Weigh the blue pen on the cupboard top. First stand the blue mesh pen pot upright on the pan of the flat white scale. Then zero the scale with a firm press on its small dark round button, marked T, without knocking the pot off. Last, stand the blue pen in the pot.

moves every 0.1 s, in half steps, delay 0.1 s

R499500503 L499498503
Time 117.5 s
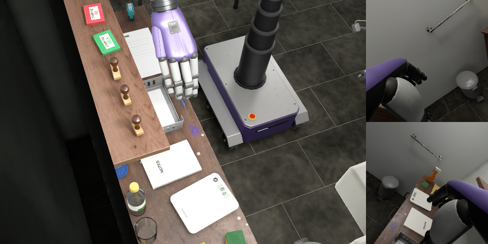C557 R499784490501600500537500407168t526481716i537682718m507683719r478684713l451681680e421704628 L680797477500600500463500593168t526519716i537318718m507317719r478316713l451319680e763751580

hold
Ri501500500m501500500r500482502l500496502
Ri503500500m502500500r501428488l503461511
R498496504i504500500m503500500r503398448l510407492
Rm503500500r504415408l513395443
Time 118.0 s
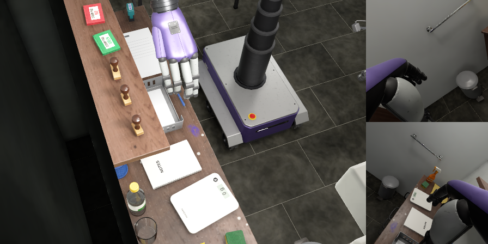C557 R499784490500600500537500407168t526482716i539682718m508683719r478631708l453654690e421704628 L680797477500600500463500593168t526519716i537318718m507317719r478316713l451319680e763751580

R498498504r503463421l509435421
Rr502494459l502484439
Rl500501478
Rt500501500i501498501m500499500r501500497l501502491
R493504495499500503500t500509502i501488501m500491500r500500498
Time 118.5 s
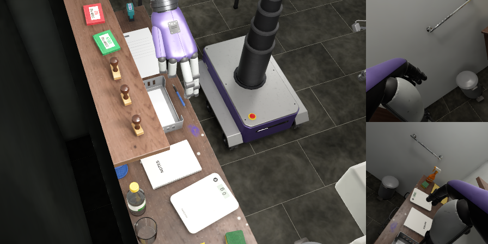C557 R499784490500600500537500407168t526481716i541682718m511683719r483570617l462567609e421704628 L680797477500600500463500593168t526519716i537318718m507317719r478316713l451319680e763751580

R485514483497502511500t500514502i500485501m500488500
R474528467495504519500t500514501i500489500m500488500 L499498503
R464542454494508525500i500490499m500488500
R459552445494508529500i500489500m500488500l500500499e519472394
R455556443490508531500i500489500m500488500e516486384
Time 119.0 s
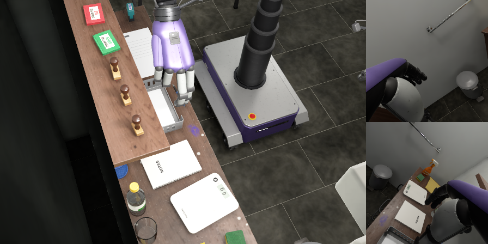C557 R491792481485599499532504405139t526499721i541662719m511666719r483570615l463568605e424698621 L680797477500600500463500593168t526519716i537318718m507317719r478316713l451319680e763751580

R455556443489508532500t500503498i500488500m500488500
R459552445488508530500t500510500i500496500m500489500
R460550447488506530500t500512500i500495500m500495500
R461548449488504528500t500512500m500496500
R463548452489504525500t500499500i500499500m500499500
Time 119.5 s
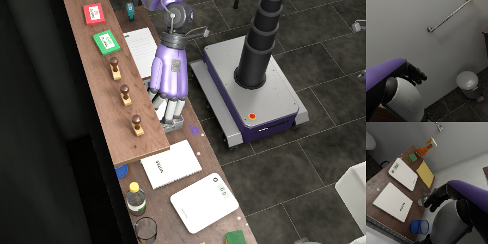C557 R478806465457590496522507403115t526509718i541650720m511650719r483570615l463568604e429694597 L680797477500600500463500593168t526519716i537318718m507317719r478316713l451319680e764751580

R466544457491504524500t500507500i500494500m500493499r500500497l500501498
R468540461491504524500t499500500i500500499m501500500r499500500l501500500
R468538461492504521500t500512500i500496500m500496500r500500498l501500498e518538401
R469538463491502519500t500502500i500502500m500503501r500500502l501500501
R471536466492502518500l500500501
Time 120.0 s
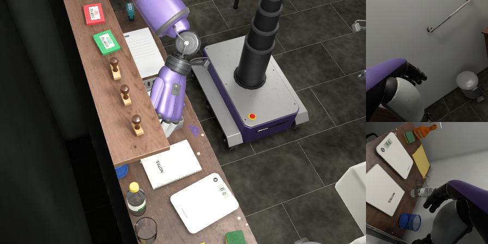C557 R468817452438578496514506401102t526517718i541646719m511646719r483570614l463568603e433700575 L680797477500600500463500593168t526519716i537318718m507317719r478316713l451319680e764751580

R472536468492502518500i500502500
R474534467494502517500
R475534469494502517500
R472532468494502517500e544526416
R472534468493502516500e547522419
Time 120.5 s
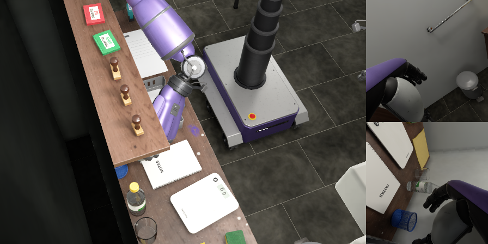C557 R460826442424565497508504400106t526516718i541647719m511648720r483570616l463568604e438706557 L680797477500600500463500593168t526519716i537318718m507317719r478316713l451319680e764751580

R472534468493500516500e551522421
R474534467493500516500
R475532469493502516500
R479524475495500512500e541530439
R486516485498498508500e521536457
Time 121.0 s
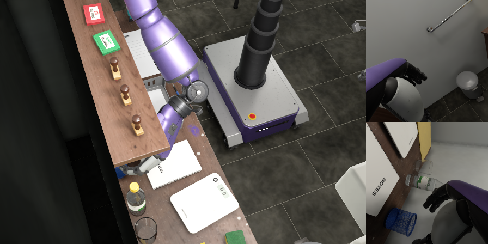C557 R452835432415552499502501400106t526516718i541648719m511648720r483570616l463568604e450711540 L680797477500600500463500593168t526519716i537318718m507317719r478316713l451319680e764751580

R491506496e513524474
Re512512481
hold
R499496503497498499500
hold
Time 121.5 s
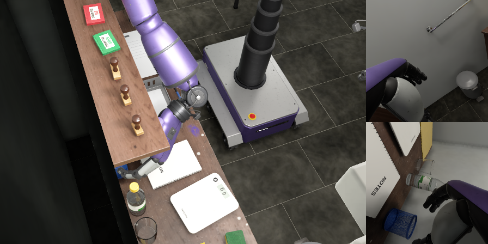C557 R451836431413550497503500400106t526516718i541648719m511648720r483570616l463568604e450715537 L680797477500600500463500593168t526519716i537318718m507317719r478316713l451319680e763751580

hold
hold
hold
R496494505
R495492507
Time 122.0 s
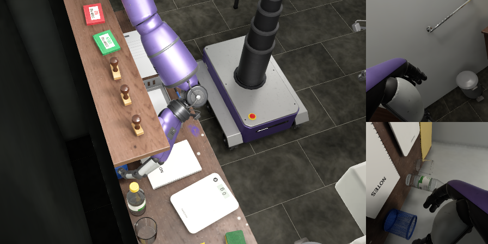C557 R451836431413550497504500400106t526516718i541648719m511648720r483570616l463568604e450715538 L680797477500600500463500593168t526519716i537318718m507317719r478316713l451319680e763751580

hold
hold
hold
hold
R489510504
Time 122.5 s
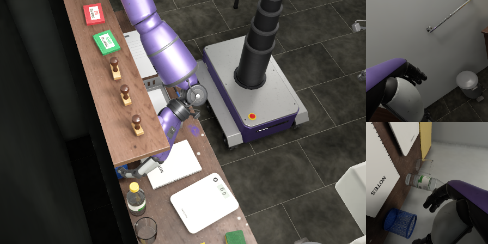C557 R450836431414550497504500400106t526516718i541648719m511648720r483570616l463568604e449715538 L680797477500600500463500593168t526519716i537318718m507317719r478316713l451319680e763751580

R480526505
R468544505500502500500
R465550504
R470548504
R474540504500498500500
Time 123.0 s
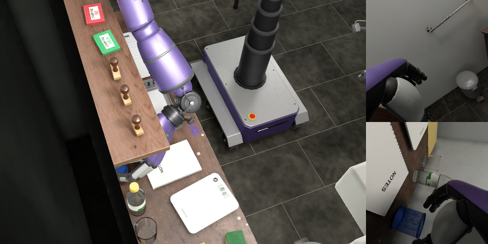C557 R444846432413550499502500400106t526516718i541648719m511648720r483570616l463568604e448720536 L680797477500600500463500593168t526519716i537318718m507317719r478316713l451319680e763751580

R480528502e521518472
R486518504
R493506504
hold
hold
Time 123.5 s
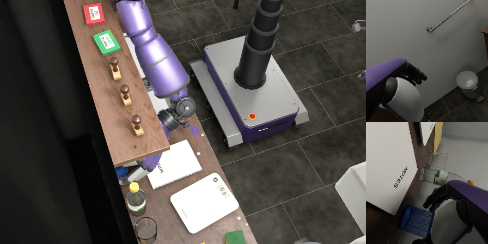C557 R440853432413550498502500400106t526516718i541648719m511648720r483570616l463568604e448724535 L680797477500600500463500593168t526519716i537318718m507317719r478316713l451319680e763751580

hold
hold
hold
Rt500508500i500491500m500491500
Rt500512500i500488500m500488500
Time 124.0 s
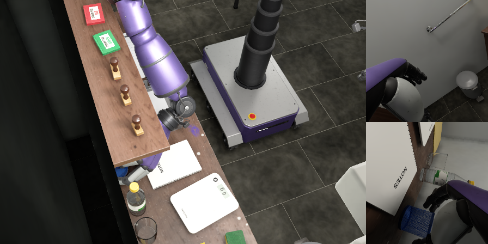C557 R441852432413550498503500400105t526516718i541647719m511648720r483570616l463568604e448724535 L680797477500600500463500593168t526519716i537318718m507317719r478316713l451319680e763751580

Rt500511500i500488500m500488500
Rt500510500i500488500m500487500
Rt500509500i500488500m500487500
Rt500509500i500489500m500489500
Rt500501499i500501500m500501499r500500499l501500499
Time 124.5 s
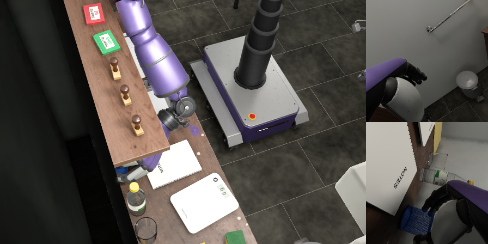C557 R441852432413550498503500400074t526529718i542629720m511628720r483570616l463568604e448724535 L680797477500600500463500593168t526519716i537318718m507317719r478316713l451319680e763751580

Rt501507498i499501499m500501498r500501495l501501496
Rt501512498i499499499m500500498r500500495l501501495
Rt501509499i499496499m500497499r500500495l501501495
Rt500510499i500492499m500493499r500500495l501501496
Rr500501495l501501496
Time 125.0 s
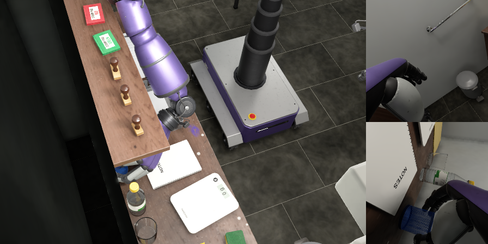C557 R441852432413550498503500400073t527531717i541631719m511630719r483570610l463569599e448724535 L680797477500600500463500593168t526519716i537318718m507317719r478316713l451319680e763751580

Rr499501495l501501496
Rt500511499m500495499r499501495l500501496
hold
R502486503r500501495l500501496
R506468503
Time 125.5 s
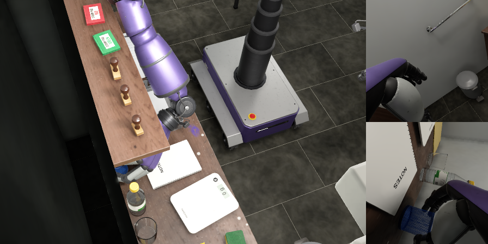C557 R441852432413550498503500400073t526530717i542630719m511629719r483571602l462571593e448724535 L680797477500600500463500593168t526519716i537318718m507317719r478316713l451319680e763751580

R522446501t501511499r500502497l500501497
R539430500500496500500e531466486
R560434495500492500500r499503499l500501499e538460482
R577452489501484502500e551468468
R590474484501480502500
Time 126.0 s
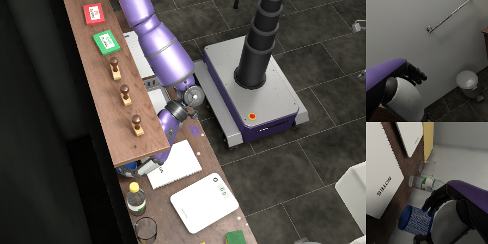C557 R452839430414551492509500400073t526530717i542630719m511629719r483574598l461573589e448717539 L680797477500600500463500593168t526519716i537318718m507317719r478316713l451319680e763751580

R597488480501478502500
R599494479501474502500
R599496479500472500500
R595494477499470498500e549494462
R593496473501470497500
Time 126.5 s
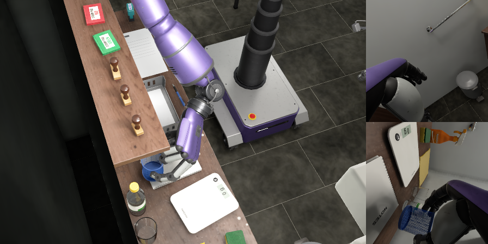C557 R479836423417549473532500405073t527530718i542630719m511629719r482574598l461573589e457712532 L680797477500600500463500593168t526519716i537318718m507317719r478316713l451319680e763751580

R594494466501468497500
R591496461501466497500
R585494455500462496500
R577494450500462496500e515514482
R569500448499462494500e512520481
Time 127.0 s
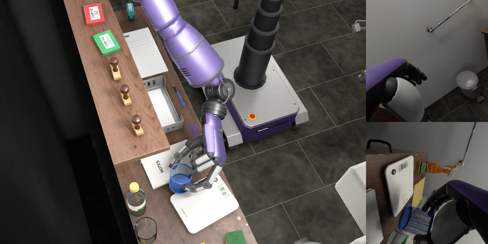C557 R505835410428549450558502419073t527530718i542630719m511629719r482574598l461573589e464710528 L680797477500600500463500593168t526519716i537318718m507317719r478316713l451319680e763751580

R565510448499462494500e508530479
R552522458500466496500e506540475
R535536473500476496500e506550471
R519538484497484495500e506554471
R508532493e506546475
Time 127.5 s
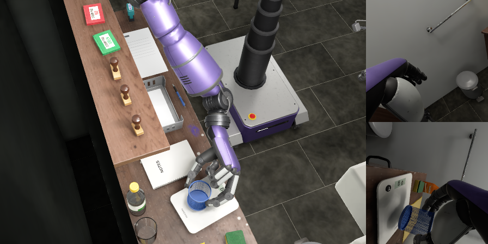C557 R520842397443550435576502435073t527530718i542630719m511629719r482574598l461573589e466714524 L680797477500600500463500593168t526519716i537318718m507317719r478316713l451319680e763751580

R501520502e508536479
R498506504498496497500e511520484
Re516512484
hold
hold
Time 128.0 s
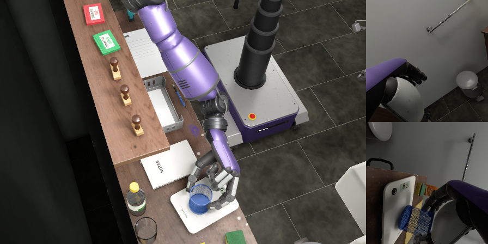C557 R521845396446550432578500438073t527530718i542630719m511629719r482574598l461573589e464720523 L680797477500600500463500593168t526519716i537318718m507317719r478316713l451319680e763751580

hold
hold
R498498501
hold
hold
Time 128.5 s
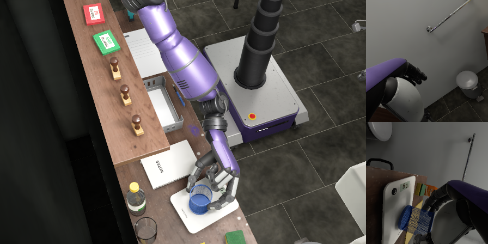C557 R521846396446550432578500438073t527530718i542630719m511629719r482574598l461573589e464720523 L680797477500600500463500593168t526519716i537318718m507317719r478316713l451319680e763751580

hold
hold
R499498503
R498502501
R498504501
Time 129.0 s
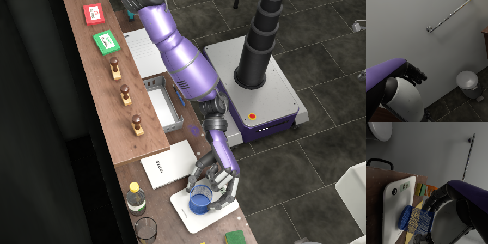C557 R521846396446550432578500438073t527530718i542630719m511629719r482574598l461573589e464720523 L680797477500600500463500593168t526519716i537318718m507317719r478316713l451319680e763751580

R499504503
R499502503
R499502503
R497502502
R498502504
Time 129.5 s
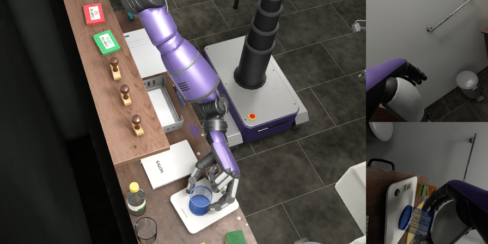C557 R521848396446550432578500438073t526530717i542630719m511629719r482574598l461573589e465721522 L680797477500600500463500593168t526519716i537318718m507317719r478316713l451319680e763751580

R498504504
R499498503 L499498503
hold
hold
hold
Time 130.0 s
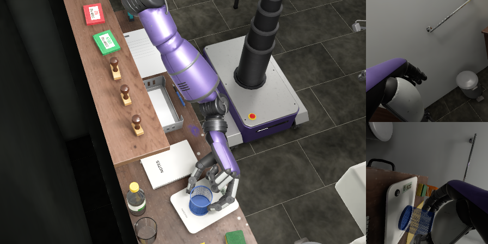C557 R521848396446550432578500438073t526530717i542629719m511629719r482574598l461573589e465721522 L680797477500600500463500593168t526519716i537318718m507317719r478316713l451319680e763751580

Rt503512499r500501499
hold
R497498502t502508499i499496499m500497499
Rt500502500i500499500m500499500r500499500
Rt500499500i500501500m500501500
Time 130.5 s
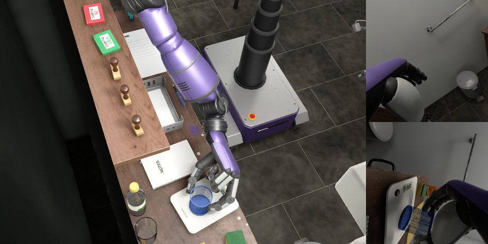C557 R521848396446550432578500438073t526530718i541630719m511629719r483575598l461573589e465721522 L680797477500600500463500593168t526519716i537318718m507317719r478316713l451319680e763751580

Rt500497500i500502500m500502500
Rt500497500i500504500m500504500
Rt500495500i500506500m500507500r500500502l500499502
Rt500488500i500514500m500515500r500498507l501497506 L499498503
Rt500492500r500498506l501498505
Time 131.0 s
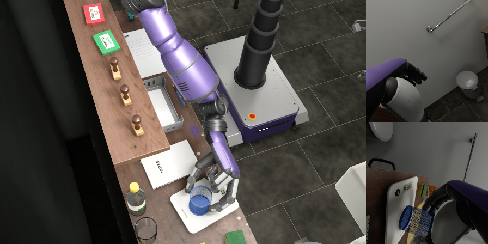C557 R521848396446550432578500438085t526525718i542636719m511635719r483574600l461572590e464722522 L680797477500600500463500593168t526519716i537318718m507317719r478316713l451319680e763751580

Rr500497511l502497508
Rl501500506
Rr500499508l500500505
Rl500500503
R500492504r500500503l500500503
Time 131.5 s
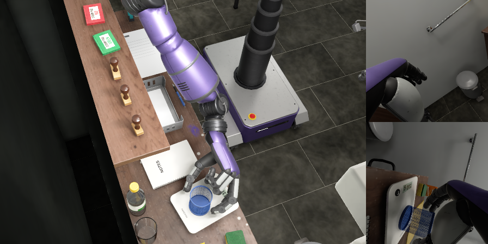C557 R521848396446550432578500438102t526518718i542646719m511646719r483570613l462570600e464721522 L680797477500600500463500593168t526519716i537318718m507317719r478316713l451319680e764751580

R504476511l501499502
R511454519l501499502
R519432528
R523422535502504499500e528448504
R521430536504510491500e530452503
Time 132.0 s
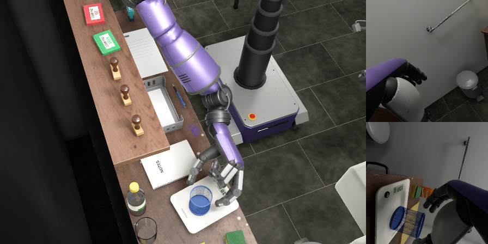C557 R525837401447550431579499439102t526518718i542646719m511646719r483570615l463569604e462717526 L680797477500600500463500593168t526519716i537318718m507317719r478316713l451319680e763751580

R519446533505518481500e527466498
R513468530506524475500
R507484524505524474500
R505496525505524474500
R504500523505524474500
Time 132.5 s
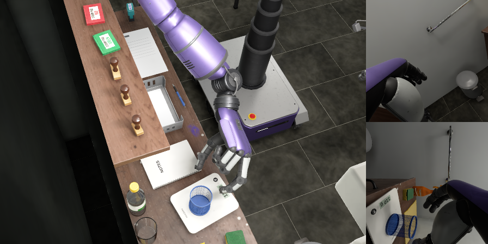C557 R529829409449564443566487426102t526518718i542646719m511646719r483570615l463569604e460710531 L680797477500600500463500593168t526519716i537318718m507317719r478316713l451319680e763751580

R507506524505522474500
R507512524504522472500
R504518523504522472500
R502524522505520474500
R503526524504520475500
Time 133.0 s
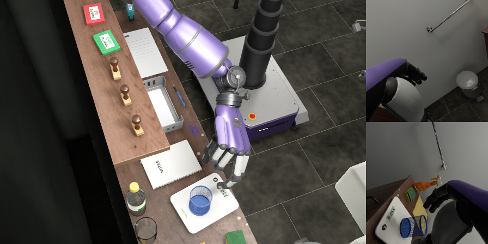C557 R532833416458580457543476413102t526518718i542646719m511646719r483570615l463569604e456716532 L680797477500600500463500593168t526519716i537318718m507317719r478316713l451319680e764751580

R505530525505520474500
R504532523505520474500
R503532521505518476500
R501528518503514482500
R499520514503512485500
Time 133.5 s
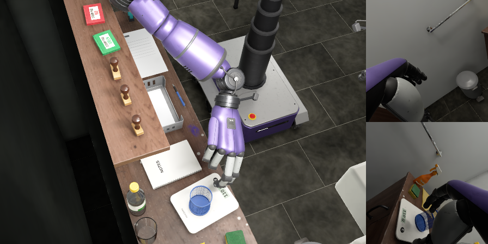C557 R534843422472590468519472406102t526518718i542646719m511646719r483570615l463569604e452724531 L680797477500600500463500593168t526519716i537318718m507317719r478316713l451319680e764751580

R500512512503508489500
R501508509502504492500
R500502504501502497500
hold
hold
